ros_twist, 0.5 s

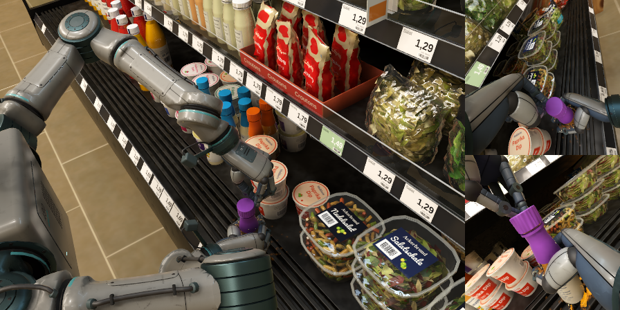R 501 35 371, 63 73 -26, 76 -65 1, 9, tips 17 26 119, 20 52 120, 4 48 121, -13 55 119, -29 64 108. L 488 10 471, -6 7 -100, -72 69 9, 0, tips 13 -50 115, 23 -58 122, 6 -59 121, -8 -28 64, -17 -31 56. Camera 270 -617 1151, 22 74 -64, 91 -40 -14

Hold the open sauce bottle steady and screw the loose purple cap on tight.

right_twist: {linear: {x: 0.000, y: 0.000, z: 0.000}, angular: {x: 0.00, y: 0.00, z: 0.00}}
right_gripper: {position: 0.000}
right_thumb: {thumb_x: 0.001, thumb_y: -0.001, thumb_z: 0.002}
right_index: {index_x: 0.000, index_y: -0.003, index_z: -0.001}
right_middle: {middle_x: 0.000, middle_y: 0.000, middle_z: 0.000}
right_ring: {ring_x: 0.002, ring_y: -0.003, ring_z: -0.001}
right_little: {little_x: 0.000, little_y: 0.000, little_z: 0.000}
left_twist: {linear: {x: 0.014, y: 0.015, z: 0.032}, angular: {x: 0.00, y: 0.01, z: 0.21}}
left_gripper: {position: 0.050}
left_thumb: {thumb_x: -0.002, thumb_y: 0.061, thumb_z: 0.008}
left_index: {index_x: 0.004, index_y: -0.051, index_z: 0.003}
left_middle: {middle_x: -0.001, middle_y: -0.048, middle_z: 0.005}
left_ring: {ring_x: -0.002, ring_y: -0.002, ring_z: 0.023}
left_little: {little_x: -0.003, little_y: -0.004, little_z: 0.026}
